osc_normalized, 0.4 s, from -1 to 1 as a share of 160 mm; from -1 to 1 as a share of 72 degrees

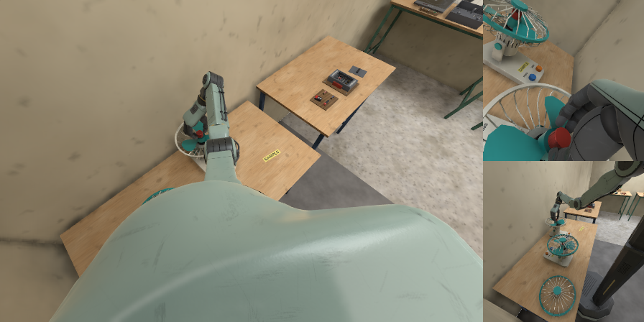R 674 -53 231, 0 0 -100, -14 99 0, 34, tips 19 29 148, 30 83 150, 8 83 149, -13 48 80. Base. Camera 89 -26 975, 42 -19 -89, -40 -92 0

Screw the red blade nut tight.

[0.007, -0.003, -0.019, -0.009, -0.003, -0.006, 0.83, 0.001, 0.065, 0.000, 0.000, -0.067, 0.000, 0.000, -0.068, 0.000, 0.000, 0.000, 0.000, 0.000, 0.000, 0.000]
